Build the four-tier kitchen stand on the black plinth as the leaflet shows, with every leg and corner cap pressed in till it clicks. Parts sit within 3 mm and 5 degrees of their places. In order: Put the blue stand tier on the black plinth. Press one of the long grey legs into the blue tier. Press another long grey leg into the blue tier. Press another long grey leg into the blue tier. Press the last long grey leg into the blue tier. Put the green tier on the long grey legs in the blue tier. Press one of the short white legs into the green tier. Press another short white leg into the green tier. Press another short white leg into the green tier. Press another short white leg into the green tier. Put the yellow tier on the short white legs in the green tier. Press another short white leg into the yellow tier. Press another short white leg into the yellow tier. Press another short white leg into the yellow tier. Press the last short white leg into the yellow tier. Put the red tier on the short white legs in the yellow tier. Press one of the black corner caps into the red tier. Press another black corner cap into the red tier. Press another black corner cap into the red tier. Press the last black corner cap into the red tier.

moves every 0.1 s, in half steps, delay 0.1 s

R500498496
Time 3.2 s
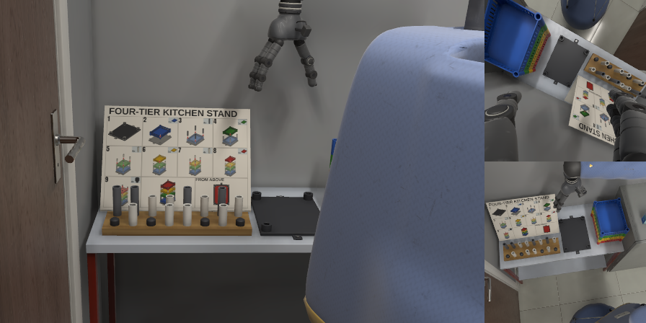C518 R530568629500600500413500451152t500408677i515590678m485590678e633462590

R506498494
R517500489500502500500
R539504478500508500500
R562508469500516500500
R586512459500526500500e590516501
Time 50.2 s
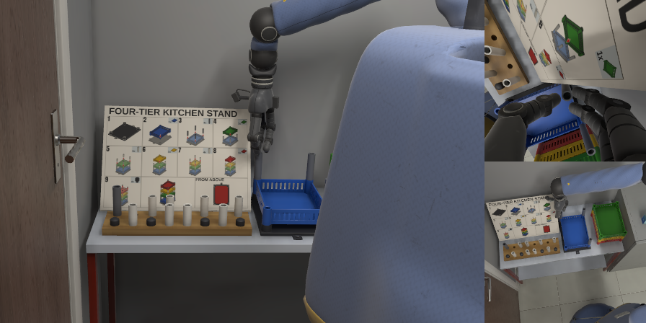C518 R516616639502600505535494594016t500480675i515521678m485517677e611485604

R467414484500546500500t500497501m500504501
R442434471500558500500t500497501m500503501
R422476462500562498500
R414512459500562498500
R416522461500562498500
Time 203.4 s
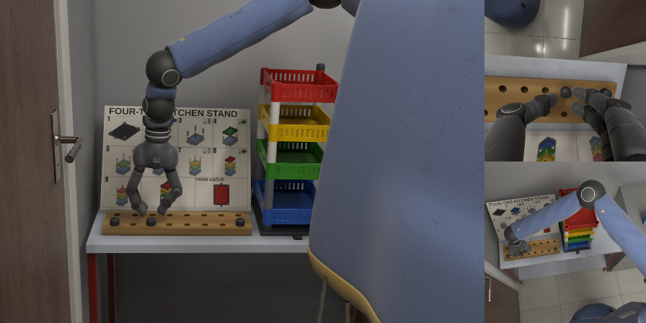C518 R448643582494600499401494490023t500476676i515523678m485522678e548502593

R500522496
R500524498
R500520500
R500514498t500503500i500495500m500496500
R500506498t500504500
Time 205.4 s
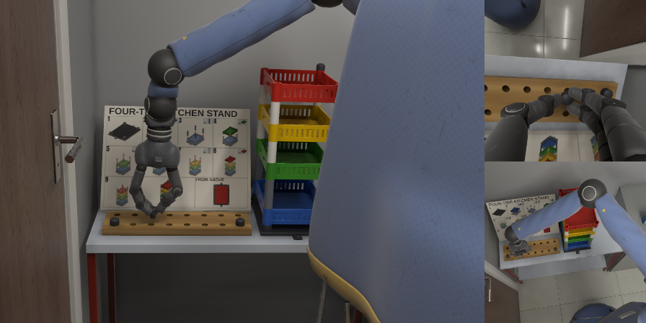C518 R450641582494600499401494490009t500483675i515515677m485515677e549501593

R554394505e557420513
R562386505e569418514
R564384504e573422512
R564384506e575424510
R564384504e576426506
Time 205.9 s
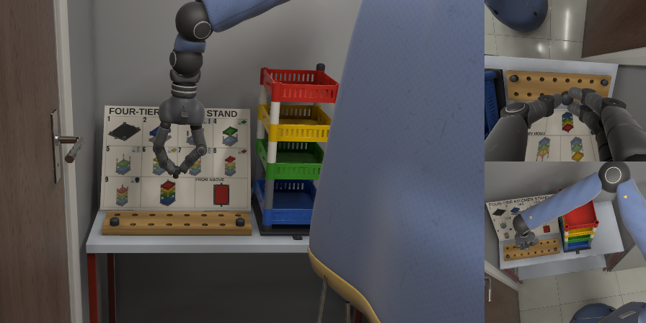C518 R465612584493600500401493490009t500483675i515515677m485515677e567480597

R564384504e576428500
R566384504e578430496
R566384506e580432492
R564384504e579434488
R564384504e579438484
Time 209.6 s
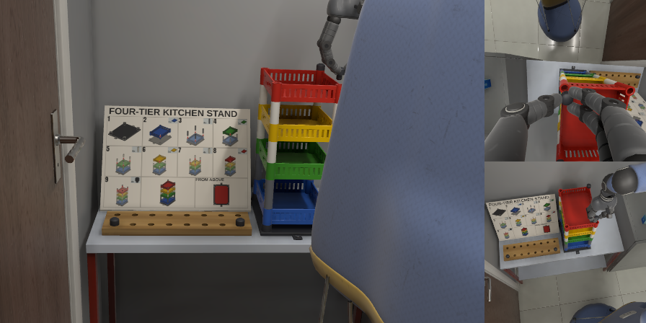C518 R561550593494600499401494490009t500483675i515515677m485515677e674447587

R503502488
R503502488
R501504490
R500506494t500525488i500477489m500479490
R500506496
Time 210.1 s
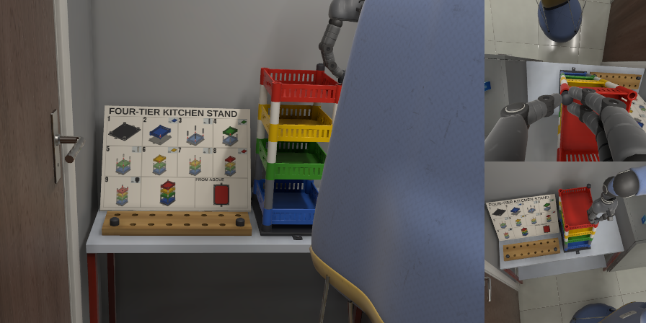C518 R562552591494600499401494490009t500483675i515515677m485515677e675448587

R500506496
R500508496
R498508496
R498508496
R500508496e502504502
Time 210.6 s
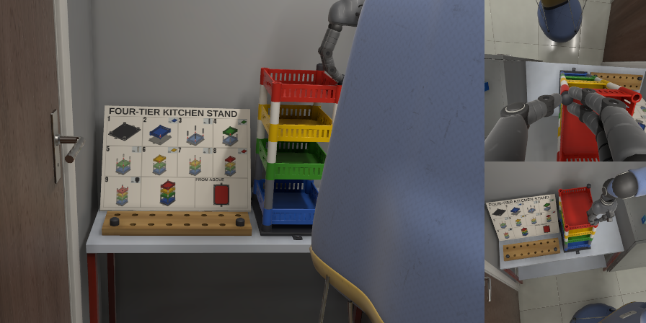C518 R562555591494600499401494490009t500483675i515515677m485514677e675449588

R500508496
R500508496
R500510496
R500514498
R500514496
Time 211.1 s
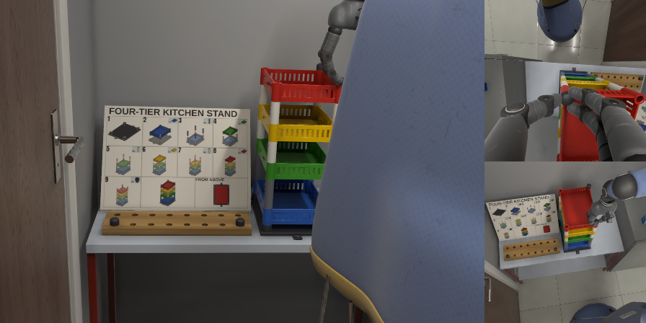C518 R562556591494600499401494490009t500483675i515515677m485514677e675450589

Rt500527487i500479491m500480491
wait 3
R500504496t500514494i500489496m500489496
R500498496t500500499i500499500m500499500
R498496496t500499500i500501500m500501500
Rt500498500i500502500m500502500
R500498496t500498500i500503500m500503500
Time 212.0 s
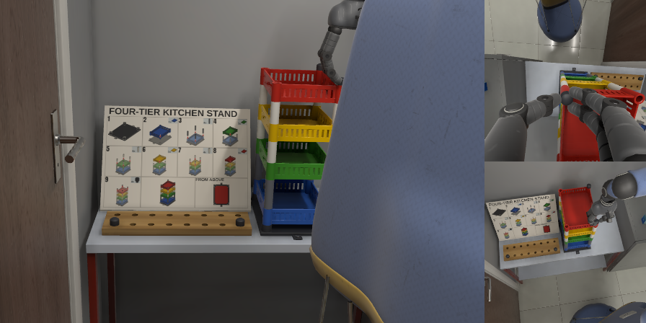C518 R562556591494600499401494490012t500481675i515516677m485516677e675450589

hold
hold
Rt500501500
R500492496
R500484496
R498474496
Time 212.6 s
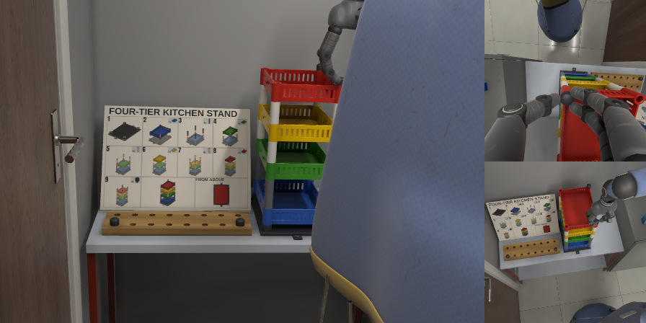C518 R562556591494600499401494490016t500480675i515519677m485519677e675450588

R498462496t500499500i500501500m500501500e507486486
R488454497t500498501i500502500m500502500e497478484
R470448496t500497501i500503500m500503500e479474489
R438456493t500497501e446470499
R405468489m500502501e412470507
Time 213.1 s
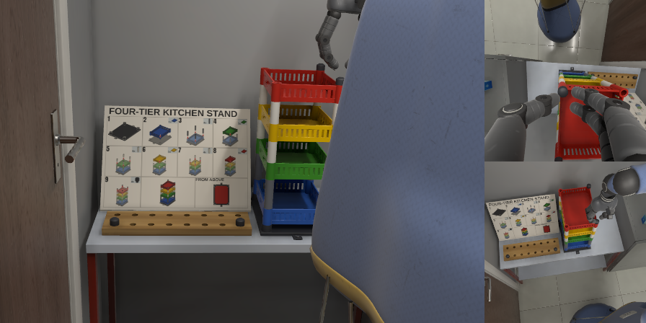C518 R559546591494600499401494490019t500479676i515520677m485520677e673444585

R381482486i500501501e390474512
R373492485e383482512
R373496485e382488510
R375498485e384494506
R375502487e384500504
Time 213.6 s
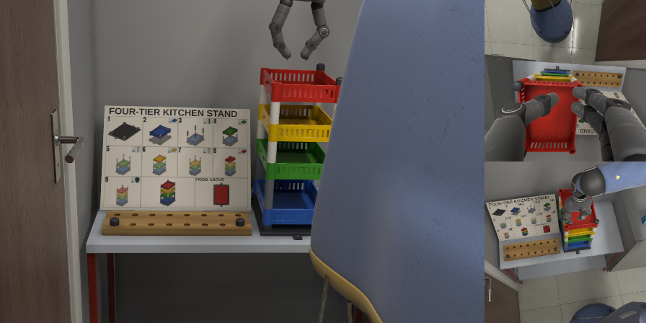C518 R529541588495600499401495490023t500477676i515522678m485522678e642437587

R375508487e382506502
R377522487e384516504
R381540486e386526508
R391562488e392538512
R403578489e401550515
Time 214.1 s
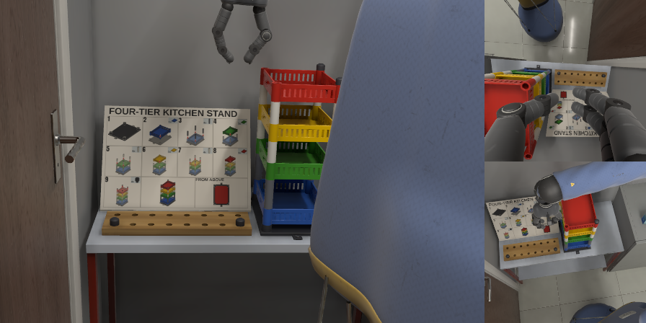C518 R496547586495600499401495490023t500477676i515522678m485522678e609438587

R415590491e409560517
R423598492e415564519
R427602490e417568517
R427604490e419572512
R427604492e418574508
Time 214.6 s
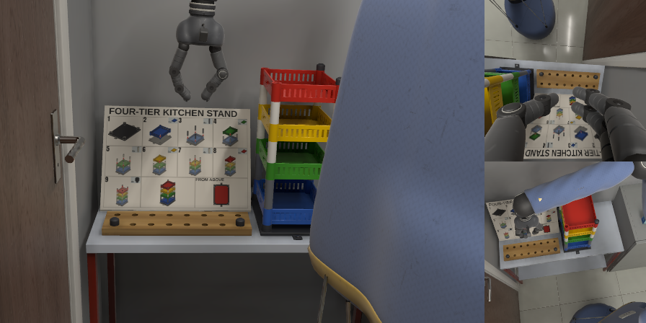C518 R472571584495600498401495490023t500477676i515522678m485522678e582452590

R427602492e418576504
R427602492e418578498
R430604494e420582494
R429604492e421582490
R427604492e421584484
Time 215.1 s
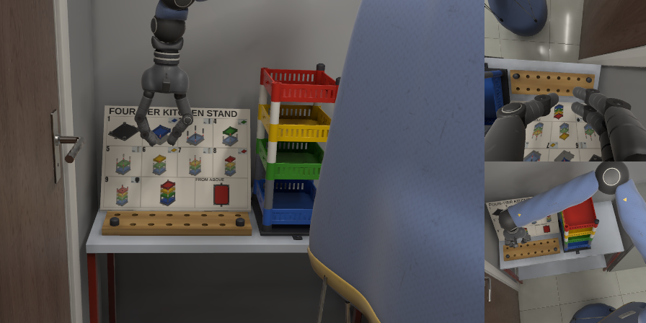C518 R452599582495600498401495490023t500477676i515522678m485522678e559472589

R428602494
R430602494
R438596495
R446588495
R458574496e455584482
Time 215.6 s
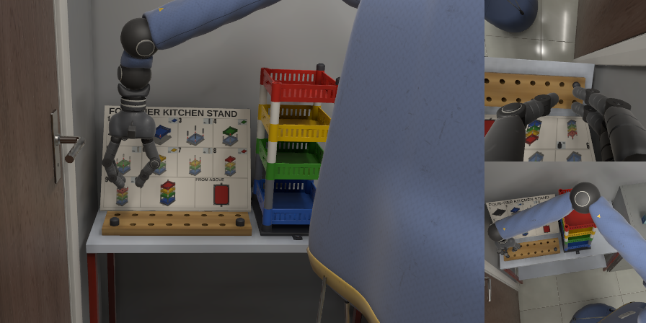C518 R435625580495600498401495490023t500477676i515522678m485522678e538495583

R470562498e469576490
R482546499
R492528500
R498514500
hold
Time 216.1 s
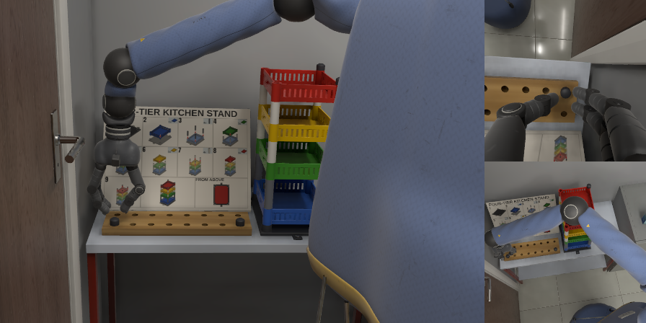C518 R425643580495600499401495490023t500477676i515522678m485522678e530510579

hold
hold
hold
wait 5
R504498500
hold
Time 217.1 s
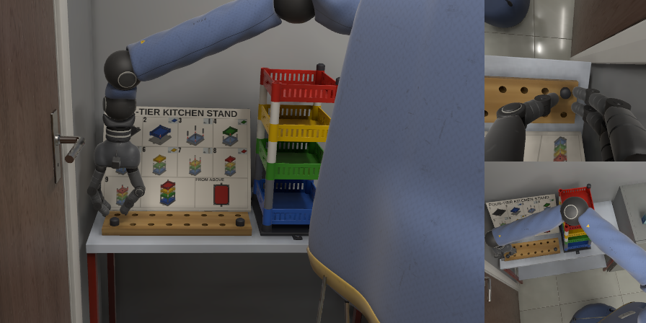C518 R425643580494600499401494490023t500477676i515522678m485522678e531510580

R502498500
hold
hold
R500506498
R498514498e496530500
R500522498e496540502
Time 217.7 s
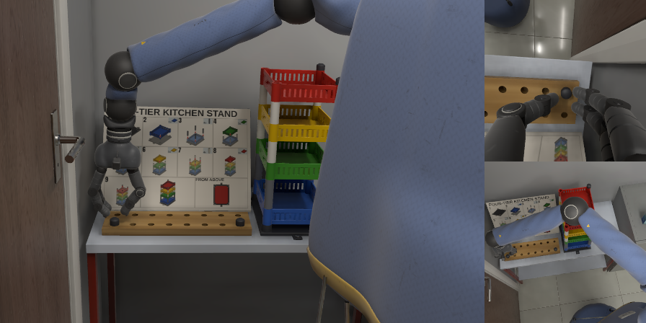C518 R425644580494600499401494490023t500477676i515522678m485522678e531511580

R500524500e498542504
R500518500e496532500
R502516498t500503501i500495500m500495500
R502508498t500504501i500494500
R502502498t500505500i500494500m500494500
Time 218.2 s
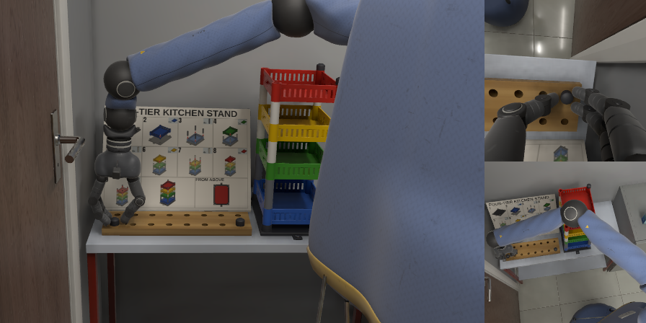C518 R425650580494600499401494490020t500478677i515520678m485520678e531518581

Rt500506500i500494500m500494500
Rt500506500i500499500m500494500
Rt500506498i500495498m500495498
Rt500516492i500486494m500487494
Rt500526486i500477490m500479490
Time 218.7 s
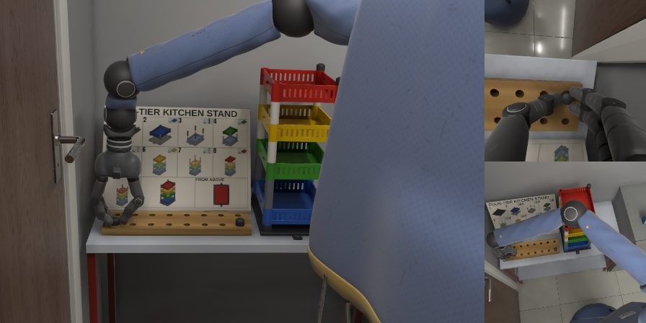C518 R426650580495600499401494490012t500482677i515517679m485516679e531518581

Rt500529485i500476489m500477489
Ri500476489m500477489
R500494496
R500486496
R500474498
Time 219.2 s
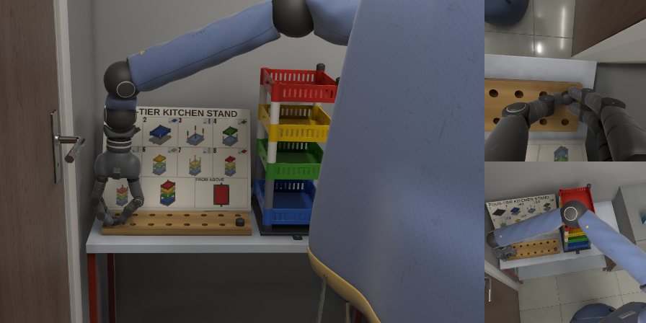C518 R425650580494600499401494490009t500484676i515515678m485515678e531518581

R502462500
R515450509
R529438520
R550424533e548444533
R567414544e562434541
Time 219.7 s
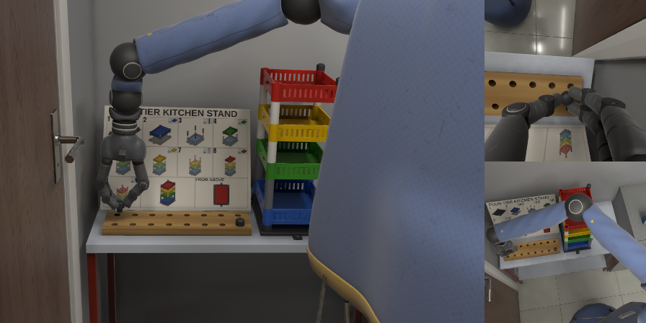C518 R430637583494600499401494490009t500484676i515515678m485515678e535511584

R575408552e573436544
R577408554e578438542
R579410554e578438536
R581410554
R579410554
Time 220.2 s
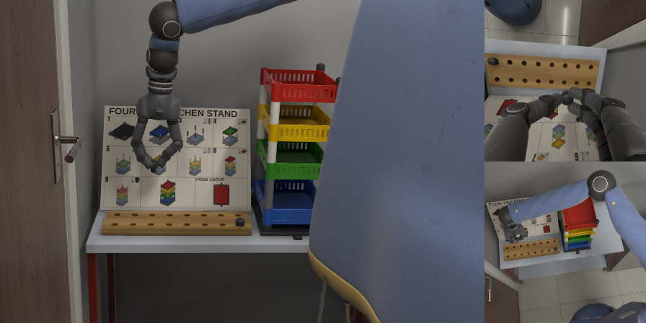C518 R450614597493600500401493490009t500484676i515515678m485515678e557492596

R577410554
R577410554e575442514
R579410554e575442510
R579410554e575446508
R579410554e572450504
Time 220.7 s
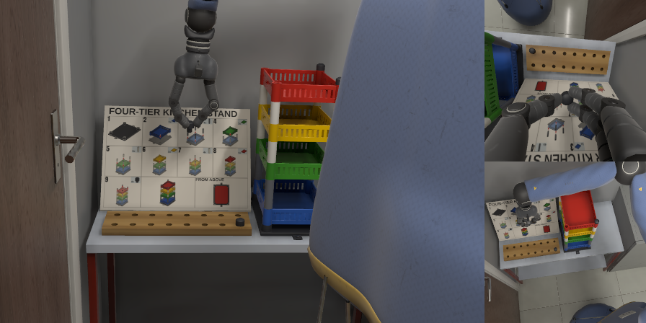C518 R472590612493600499401493490009t500484676i515515678m485515678e581475602

R577410554
R577408554
R579408554
R579410554e561454489
R577412554e555454485
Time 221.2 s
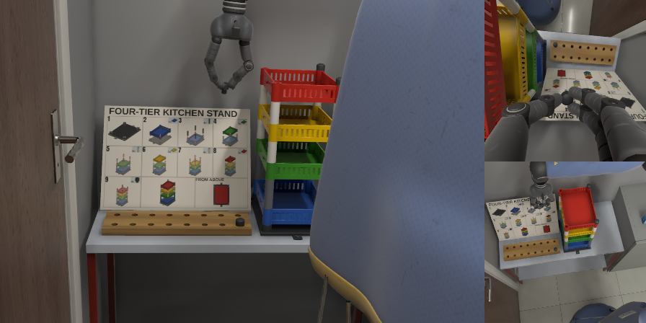C518 R493566627493600499401493490009t500484676i515515678m485515678e603462602

R575412552e551460485
R571422550e543464484
R565438547e533454472
R554468537e523466479
R541494526e518492497
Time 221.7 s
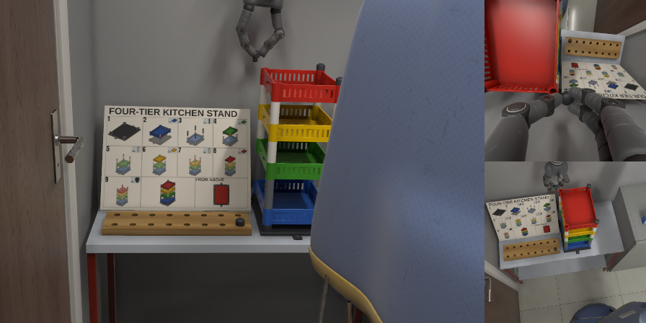C518 R512547641493600499401493490009t500484676i515515678m485515678e618449597

R523512515
R508514506
R500510498
hold
R500496494
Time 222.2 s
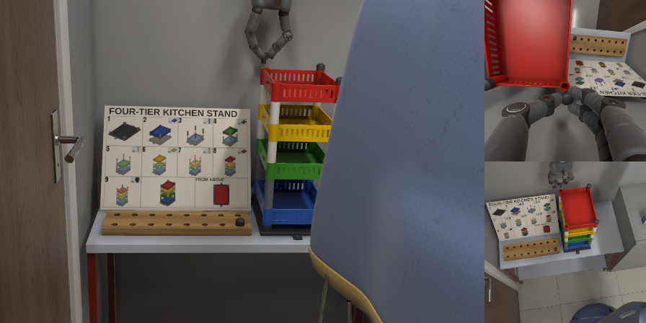C518 R517550644494600499401494490009t500484676i515515678m485515678e622449597

hold
hold
hold
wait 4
R498496496
R498496494
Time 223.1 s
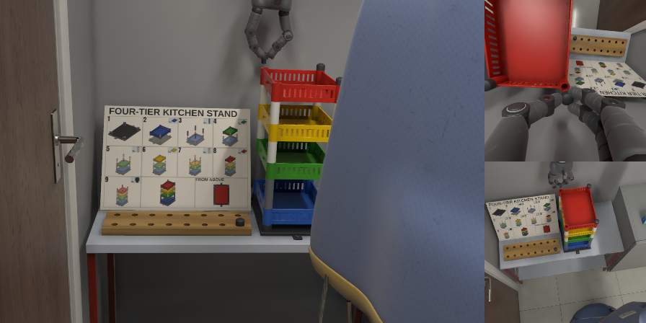C518 R517550644494600499401494490009t500484676i515515678m485515678e622449597

hold
Rt500527487m500476489
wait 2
R500498496
R502500492
R503502488
R503502488
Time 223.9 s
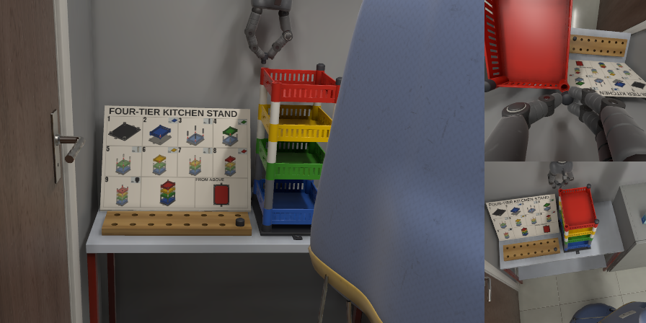C518 R517550643494600499401494490009t500484676i515515678m485515678e622449597

R503500488
R501502488
R501504490
R502506494
R500506496
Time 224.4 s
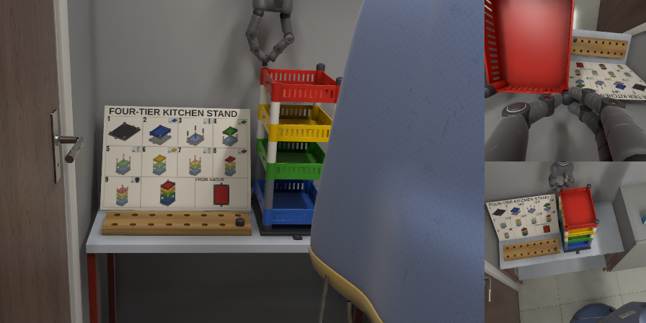C518 R518551641494600499401494490009t500484676i515515678m485515678e624449597

R500508496
R498508496
R498508496
R500508496
R500506498
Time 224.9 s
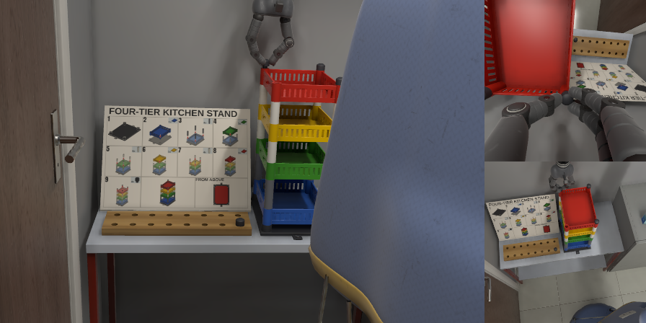C518 R518554641494600499401494490009t500484676i515515678m485515678e624451598

R500506498
R500508496
R500512496
R498516496e494508504
R500516496
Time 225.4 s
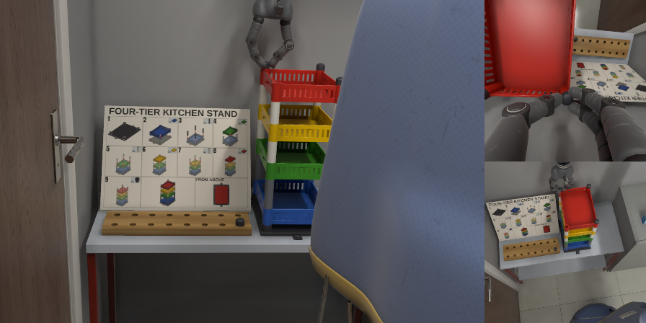C518 R518556641494600499401494490009t500484676i515515678m485515678e624452599

Rt500528486m500477490
hold
hold
R500506496t500514494i500488496m500488496
R500498496t500499500i500499500m500499500
R500496496t500499500i500501500m500501500
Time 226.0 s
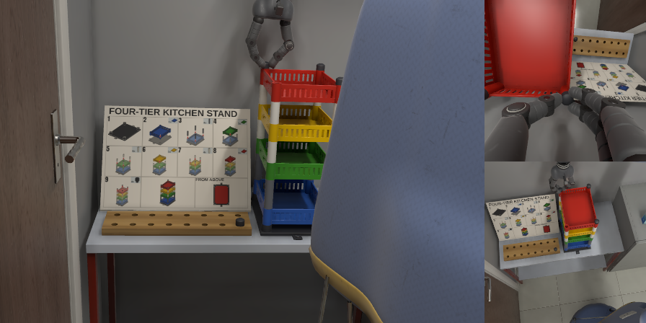C518 R518556641494600499401494490009t500483676i515515678m485515678e624451598

R500498496t500498500i500502500m500503500
Rt500497500i500503500m500504500
Rt500495500i500506500m500506500
Rt500495500i500506499
Rt500498501i500504500
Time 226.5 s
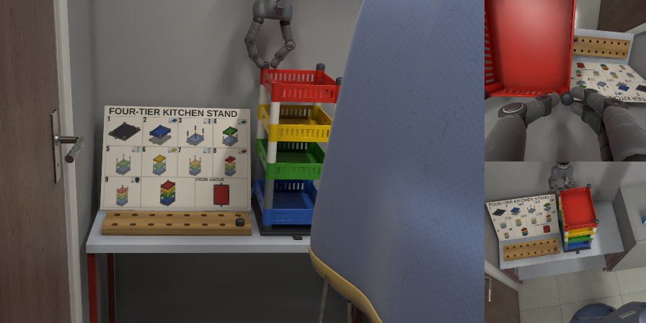C518 R518556641494600499401494490020t500478676i515521678m485521678e624451598

R500494496i500501500m500501500
R500488496
R498480496
R498468498t500499500
R498458494
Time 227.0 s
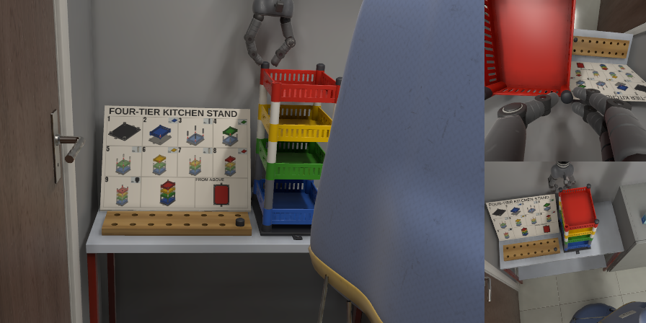C518 R518553641494600499401494490023t500477677i515523678m485523678e624450598

R492460472500492500500
R487472449500480500500e493478484
R483484437498462498500
R482492433498446498500
R481498437496436498500
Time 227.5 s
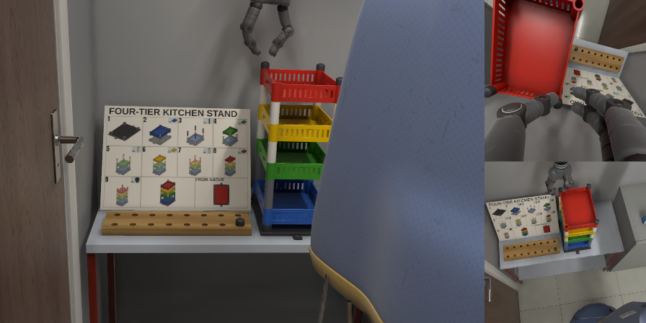C518 R516546632494600498403494475024t500476677i515523678m485523678e623444593

R483500441496434498500e473480483
R485500445496436498500e471478480
R485500447496436498500e469480480
R485500449498436498500e465480478
R485500451498436496500e463478476
